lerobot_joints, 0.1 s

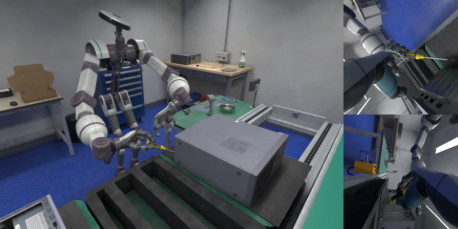R joints 74 34 -37 36 135 -91 -164, 880 -326 934, 65 69 -32, -63 72 29, 14, tips 21 40 153, 34 73 154, 8 75 153. L joints 92 -1 -67 42 -65 48 18, 946 -291 1021, 70 -66 -27, 71 62 34, 24, tips 21 -27 153, 22 -89 155, 9 -54 93. Torso joints 495. Base. Camera 1582 -840 1496, -66 63 -41, 69 72 -1
{"right_j1.pos": 73.8, "right_j2.pos": 34.5, "right_j3.pos": -37.2, "right_j4.pos": 36.2, "right_j5.pos": 135.2, "right_j6.pos": -90.6, "right_j7.pos": -163.6, "right_grip.pos": 12, "right_thumb_x.pos": 21.2, "right_thumb_y.pos": 39.8, "right_thumb_z.pos": 152.7, "right_index_x.pos": 34.1, "right_index_y.pos": 73.3, "right_index_z.pos": 153.8, "right_middle_x.pos": 8.5, "right_middle_y.pos": 75.3, "right_middle_z.pos": 153.4, "left_j1.pos": 91.6, "left_j2.pos": -1.0, "left_j3.pos": -67.0, "left_j4.pos": 42.2, "left_j5.pos": -65.0, "left_j6.pos": 48.2, "left_j7.pos": 18.4, "left_grip.pos": 20, "left_thumb_x.pos": 21.3, "left_thumb_y.pos": -27.3, "left_thumb_z.pos": 153.3, "left_index_x.pos": 22.0, "left_index_y.pos": -88.8, "left_index_z.pos": 154.7, "left_middle_x.pos": 8.7, "left_middle_y.pos": -54.4, "left_middle_z.pos": 92.9, "t1.pos": 494.8, "forward.pos": 0.0, "left.pos": 0.0, "turn_left.pos": 0.0}

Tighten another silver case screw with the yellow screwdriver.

{"right_j1.pos": 74.2, "right_j2.pos": 34.1, "right_j3.pos": -37.3, "right_j4.pos": 35.1, "right_j5.pos": 135.0, "right_j6.pos": -91.0, "right_j7.pos": -164.0, "right_grip.pos": 0, "right_thumb_x.pos": 22.4, "right_thumb_y.pos": 58.4, "right_thumb_z.pos": 146.8, "right_index_x.pos": 31.7, "right_index_y.pos": 62.8, "right_index_z.pos": 150.0, "right_middle_x.pos": 8.4, "right_middle_y.pos": 66.7, "right_middle_z.pos": 149.6, "left_j1.pos": 91.6, "left_j2.pos": -0.9, "left_j3.pos": -67.0, "left_j4.pos": 42.2, "left_j5.pos": -65.0, "left_j6.pos": 48.2, "left_j7.pos": 18.4, "left_grip.pos": 20, "left_thumb_x.pos": 21.5, "left_thumb_y.pos": -27.6, "left_thumb_z.pos": 153.4, "left_index_x.pos": 21.8, "left_index_y.pos": -88.7, "left_index_z.pos": 154.7, "left_middle_x.pos": 8.6, "left_middle_y.pos": -54.0, "left_middle_z.pos": 92.7, "t1.pos": 494.8, "forward.pos": 0.0, "left.pos": -0.2, "turn_left.pos": 0.0}
